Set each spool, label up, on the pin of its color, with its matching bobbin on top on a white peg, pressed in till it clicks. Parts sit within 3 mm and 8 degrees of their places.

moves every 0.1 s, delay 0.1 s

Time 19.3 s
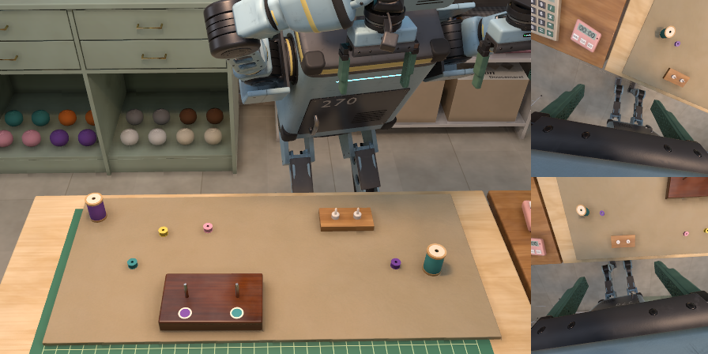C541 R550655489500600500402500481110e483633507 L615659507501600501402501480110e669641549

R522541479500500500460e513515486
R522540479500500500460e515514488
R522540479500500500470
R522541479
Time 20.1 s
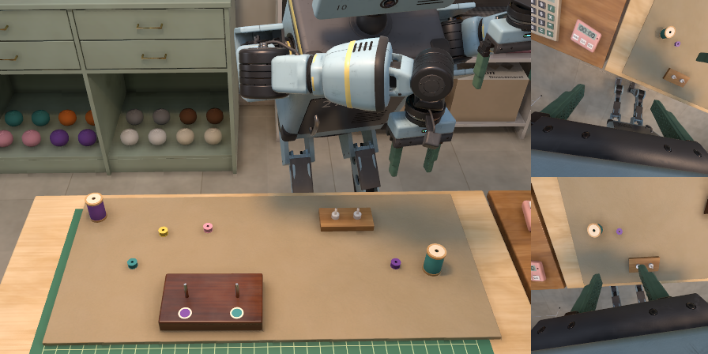C541 R568689471499600501402499481061e496647497 L615659507501600501402501480110e669641549

R522541479
R521540479499500499500
R520542480
R518542483
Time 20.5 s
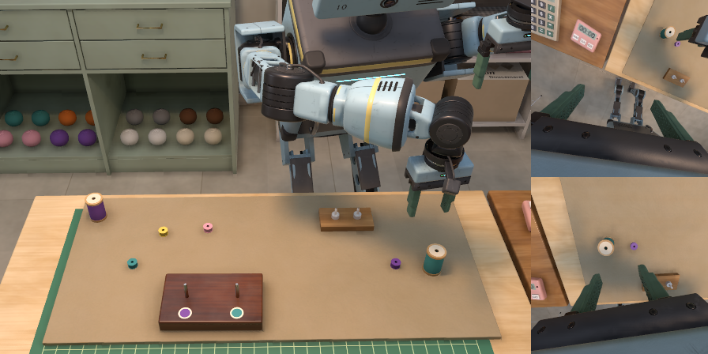C541 R578707462500600500402500481061e507657494 L615659507501600501402501480110e669641549

R512537489
R506527494
R502514497
hold
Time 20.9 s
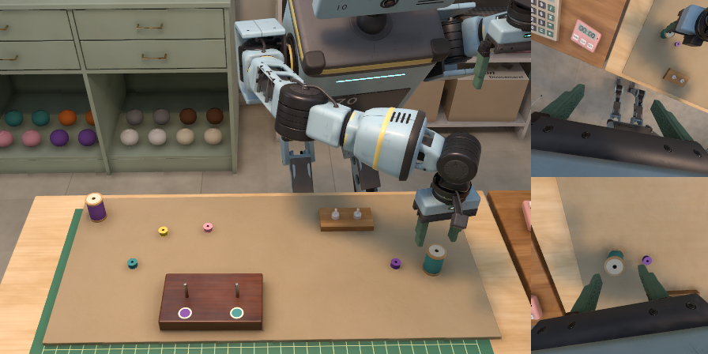C541 R583722458500600500402500481061e514667492 L615659506501600501402501480110e669641549

R500500500
hold
R500501500
R503506500
R505512500
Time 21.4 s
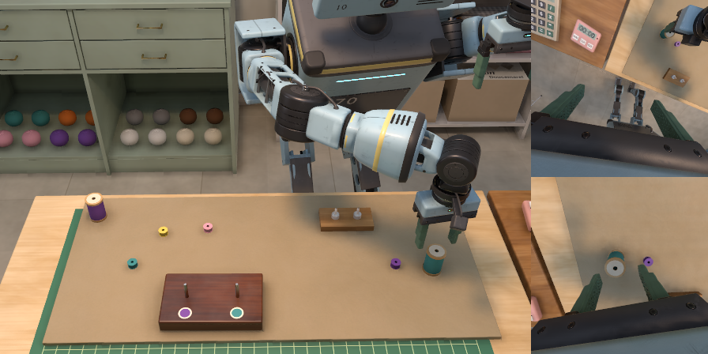C541 R583723457500600500402500481061e515668492 L615659507501600500402501480110e669641549

R505517500
R504521500
R502529501
R501535501
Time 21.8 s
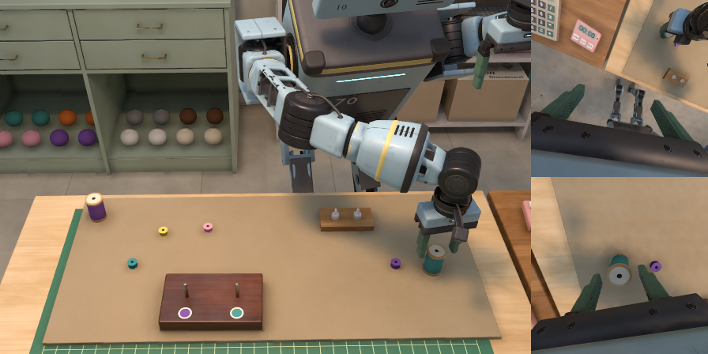C541 R585733458500600500402500481061e516673492 L615659507501600501402501480110e669641549

R500530500
R500519500e500505500
R500508500e501501500
R500502500
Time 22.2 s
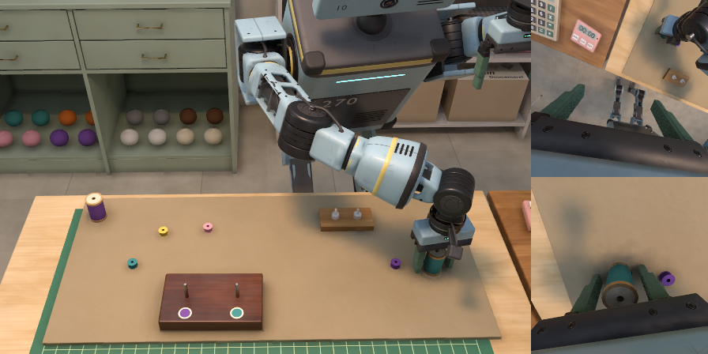C541 R585742457500600500402500481061e517677491 L615659506501600501402501480110e669641549

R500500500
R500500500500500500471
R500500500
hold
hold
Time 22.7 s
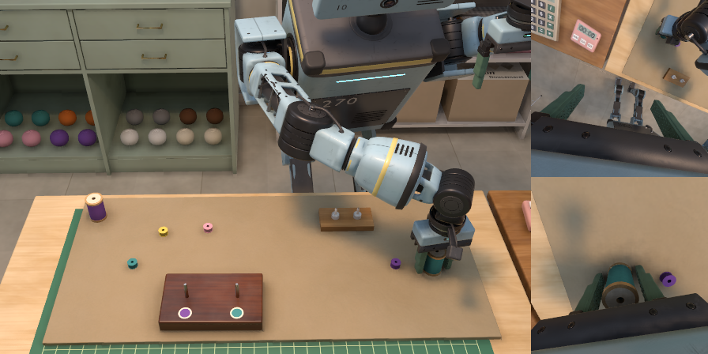C541 R585743457500600500402500481040e517678491 L615659507501600501402501480110e669641549

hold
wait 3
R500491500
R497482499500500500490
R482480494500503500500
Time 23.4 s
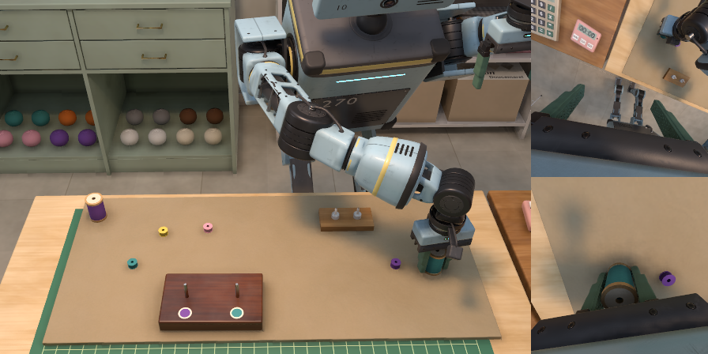C541 R585741457500600500402500481040e517677491 L615659506501600501402501480110e669641549

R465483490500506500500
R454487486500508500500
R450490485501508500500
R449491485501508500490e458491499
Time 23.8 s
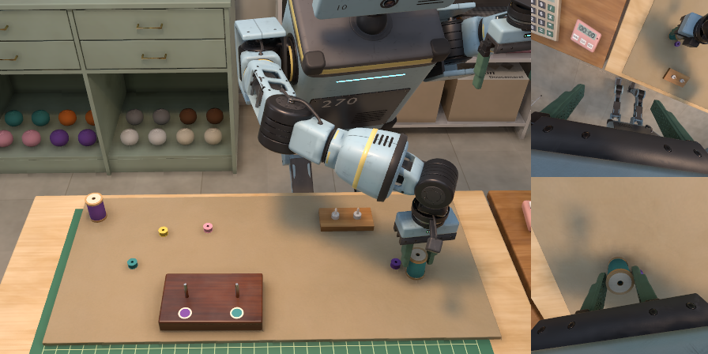C541 R569733452500600499400500490038e499671489 L615659506501600500402501480110e669641549

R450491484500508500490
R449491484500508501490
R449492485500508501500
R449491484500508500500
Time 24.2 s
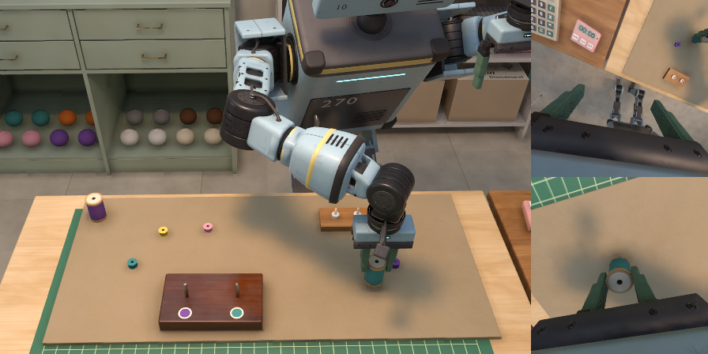C541 R547729445500600500400500503038e482669490 L615659507500600500402501480110e669641549

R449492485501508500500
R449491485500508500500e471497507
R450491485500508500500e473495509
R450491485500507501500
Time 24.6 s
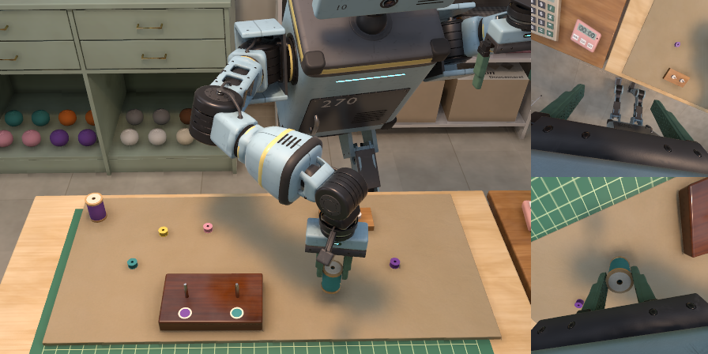C541 R527726439500600500401501513038e471668492 L615659506501600501402501480110e669641549

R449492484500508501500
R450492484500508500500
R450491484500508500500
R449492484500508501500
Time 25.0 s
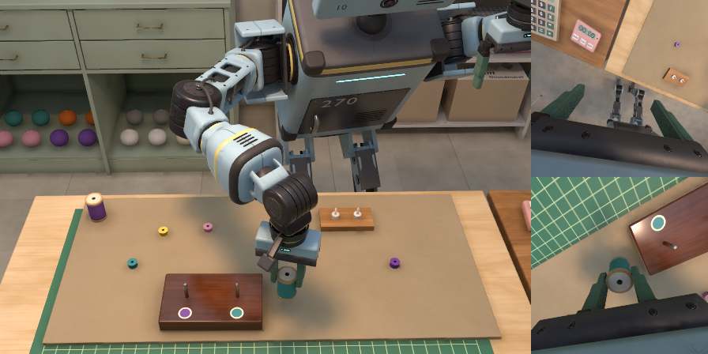C541 R501722431500600500404500527038e459668496 L615659506501600501402501480110e669641549

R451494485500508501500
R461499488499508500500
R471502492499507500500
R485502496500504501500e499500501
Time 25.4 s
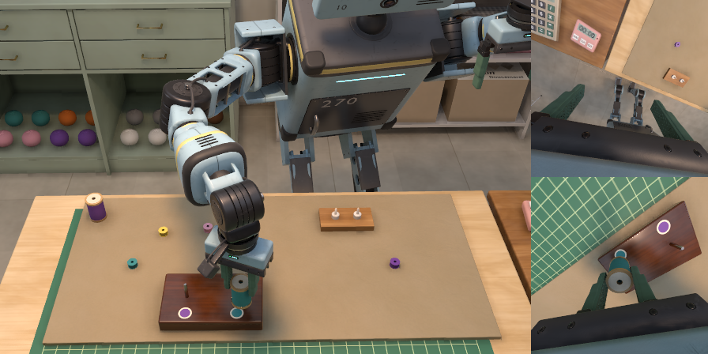C541 R482720425501600500408501538038e456670498 L615659506501600501402501480110e669641549

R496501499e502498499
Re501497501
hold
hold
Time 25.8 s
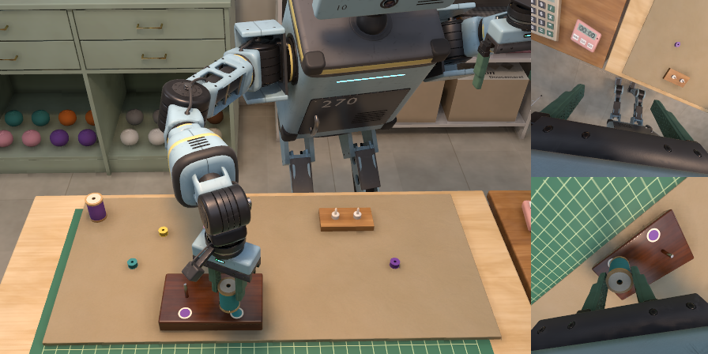C541 R480721425500600500409500540038e456669498 L615659506501600501402501480110e669641549

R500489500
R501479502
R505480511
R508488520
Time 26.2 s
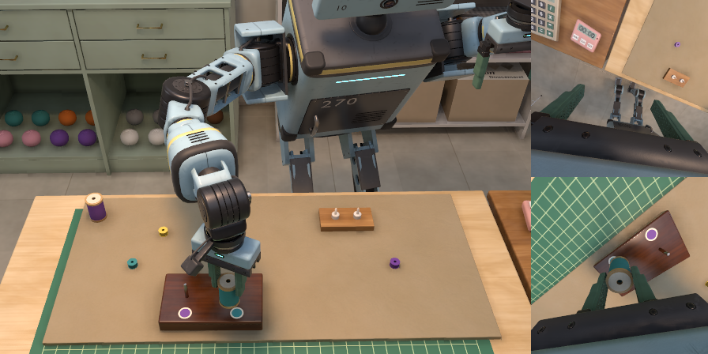C541 R480715426500600500408500540038e455666499 L615659506501600501402501480110e669641549

R506500520
R505509515
R503512508
R501512502
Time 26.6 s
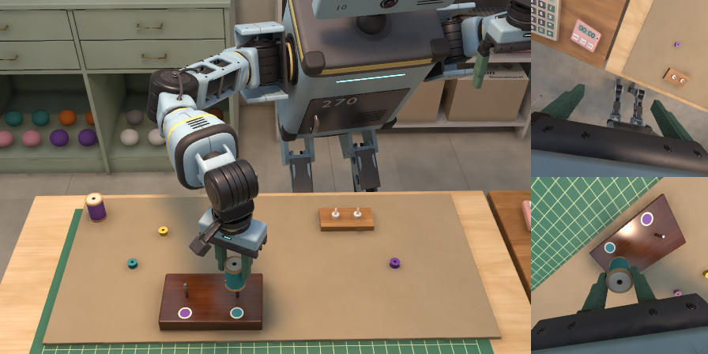C541 R483715433499600500408500540038e450666502 L615659507501600500402501480110e669641549

R500517500
R500523500
R500521500
R500514500
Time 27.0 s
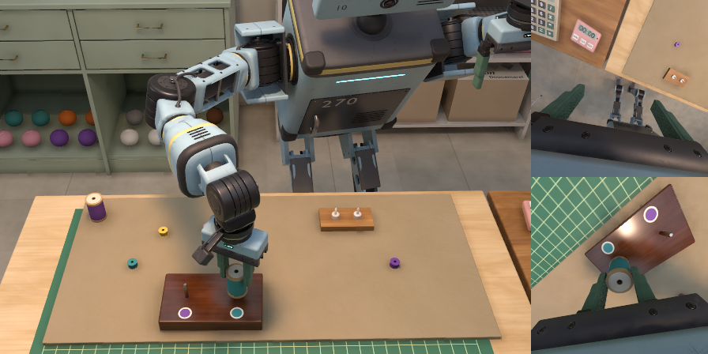C541 R483724433500600500408499540038e448670502 L615659507501600501402501480110e669641549

R500506500
hold
hold
R500501500500500500518
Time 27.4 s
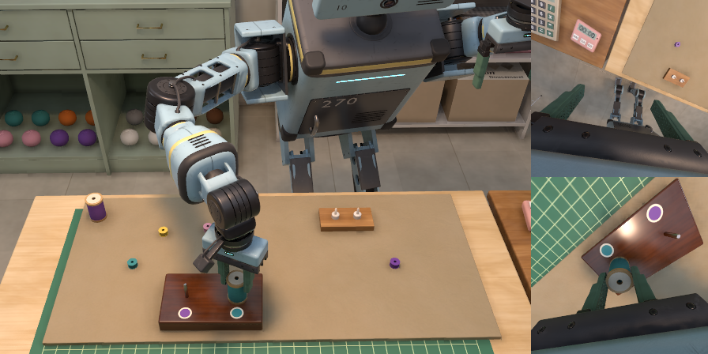C541 R483726433500600500408500540038e448670502 L615659507501600500402501480110e669641549

hold
hold
hold
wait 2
R500487499
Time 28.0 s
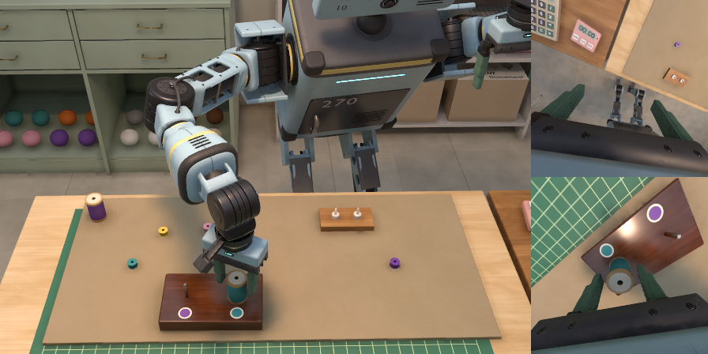C541 R483726433500600500408500540056e448671502 L615659507501600501402501480110e669641549

R499475500500501499500
R493471506500503499500
R482476513500506500500e485488514
R470488522500508500500
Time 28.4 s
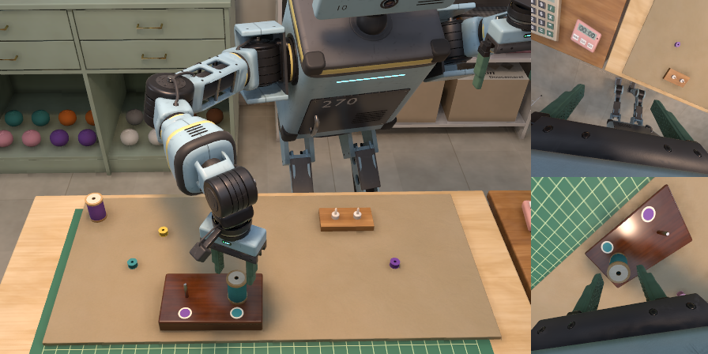C541 R481716435500600500410500543056e445666505 L615659506500600501402501480110e669641549

R462498529500508500504
R458503532501508500500
R458504531501508500500
R458505531500508500500
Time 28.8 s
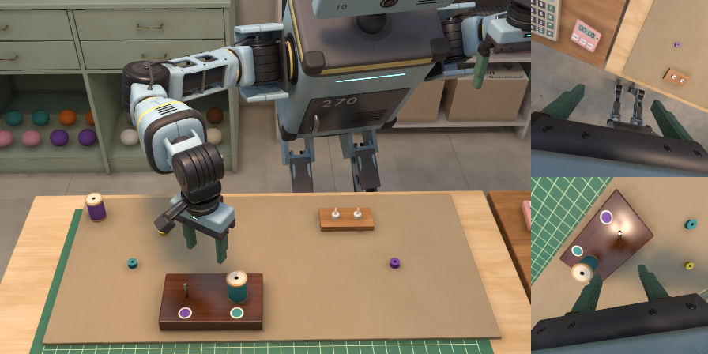C541 R466715446500600500415500553060e433668515 L615659507501600501402501480110e669641549

R458504532500508500500
R458504532501508500500
R458505531501507500500
R458505531500508500500
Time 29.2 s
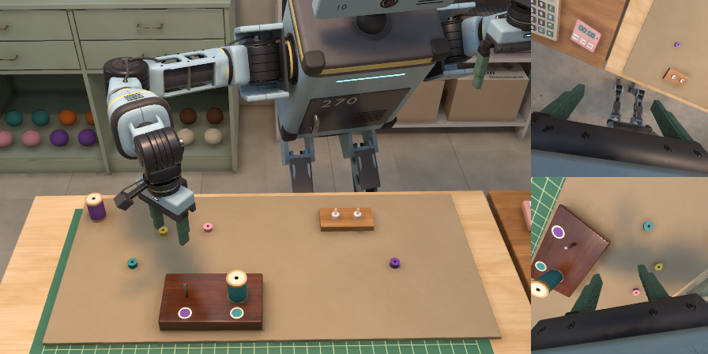C541 R447717460501600500422501563060e420675531 L615659507500600501402501480110e669641549

R459504531500508501500
R459504531501508501500
R458504531501508500500
R458505531500508500500
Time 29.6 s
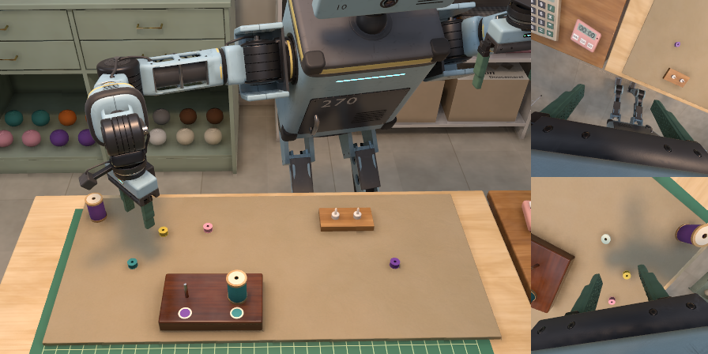C541 R426720475500600500432500573060e412686550 L615659507500600501402501480110e669641549

R458505532500507500500
R458506532501507500500e495510530
R460507530501508500500e496502529
R468508524500508501500e498501524
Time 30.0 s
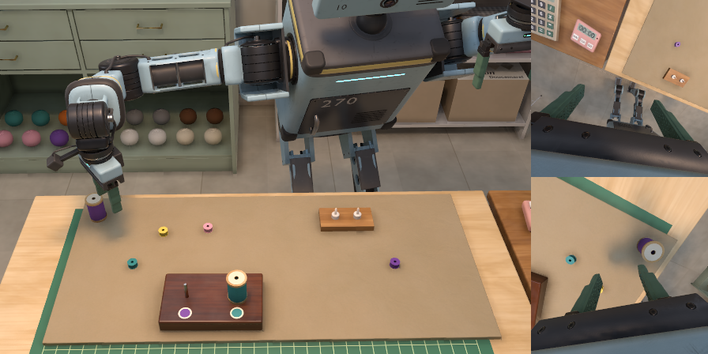C541 R407722489501600500441501581060e409690564 L615659507501600501402501480110e669641549

R478509517500507501500e500505517
R488506508500505500500
hold
R500501500
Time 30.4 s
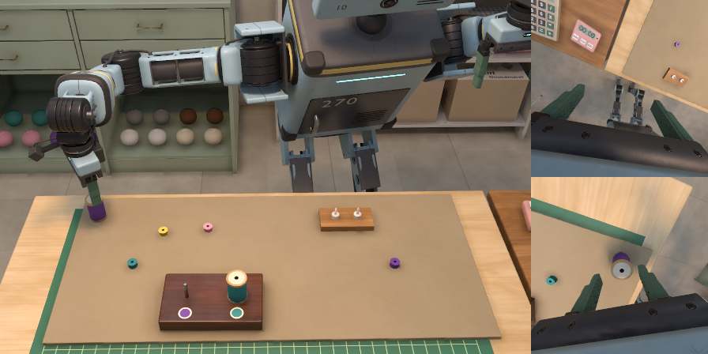C541 R399725495501600500448501585060e409692568 L615659507501600500402501480110e669641549

hold
R500502500
R501512502
R502524503
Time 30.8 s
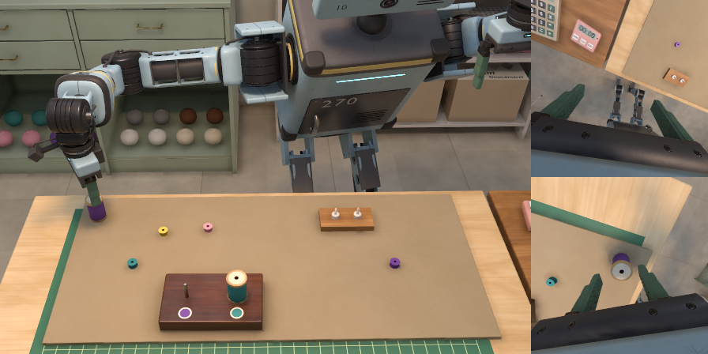C541 R399725495500600500448500586060e409692568 L615659507501600501402501480110e669641549

R501533503
R500536501
R500528501e500503503
R500516500e501506502
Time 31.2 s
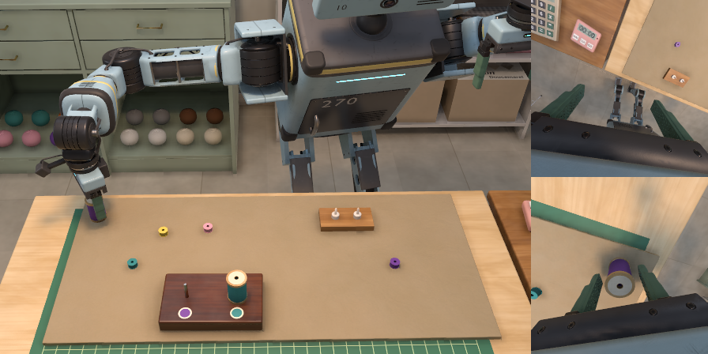C541 R399740496500600500448500586060e409693572 L615659507501600500402501480110e669641549

R500507500e500502500
Re500499500
hold
R500500500500500500471
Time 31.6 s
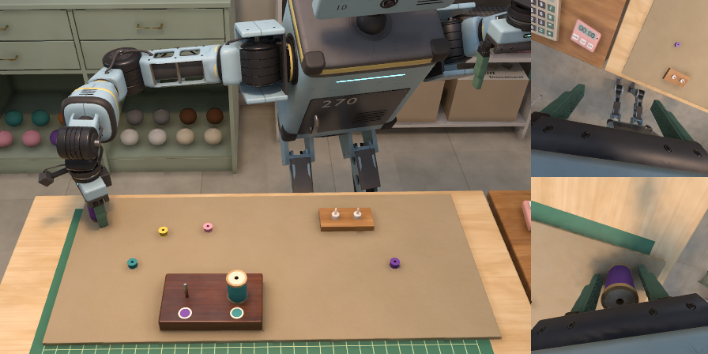C541 R399743496500600500448500586060e409693572 L615659507501600501402501480110e669641549

R500500500
hold
hold
hold
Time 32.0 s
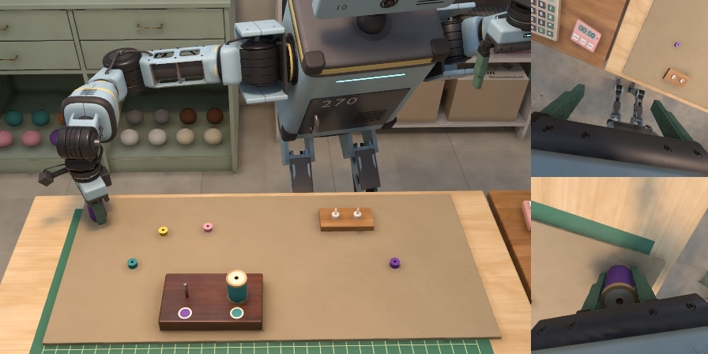C541 R399743496500600500448500586039e409693572 L615659507501600501402501480110e669641549

hold
R500491500500500500490
R502483498
R511480488500497500500
R521481476500495501500
